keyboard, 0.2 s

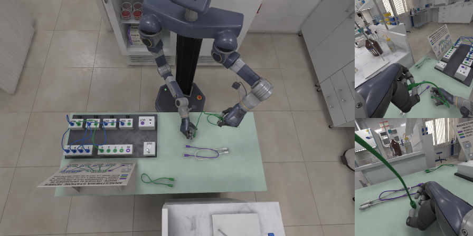R 165 1194 333, 65 58 -50, -48 -20 -85, 16, tips 17 25 106, 17 69 108, 6 43 74, -10 40 66, -22 39 60. L 247 856 325, -36 91 18, 44 0 90, 2, tips 18 -34 106, 19 -57 107, 6 -45 63, -10 -43 56, -22 -42 51. Base. Camera 1963, 4 93 36, 100 -4 0

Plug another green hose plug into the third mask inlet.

R> d4 f2 s2 x1 L> x2
